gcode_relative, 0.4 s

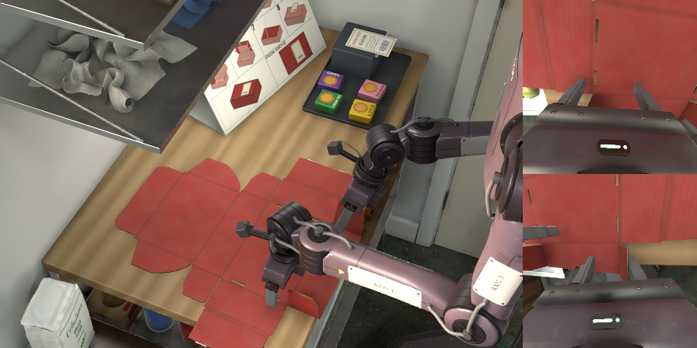R 365 -59 864, 24 27 -93, -7 -95 -29, 56. L 444 119 847, 7 -5 -100, -10 -99 4, 90. Base. Camera 206 915 2135, 22 -62 -76, -94 -33 0

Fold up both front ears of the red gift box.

T1 G91 G1 X-3.0 Y5.8 Z18.5 A-4.6 B-2.0 C-1.8 S55.7
T2 G91 G1 X3.0 Y12.7 Z-13.9 A1.6 B0.7 C-0.1 S90.2
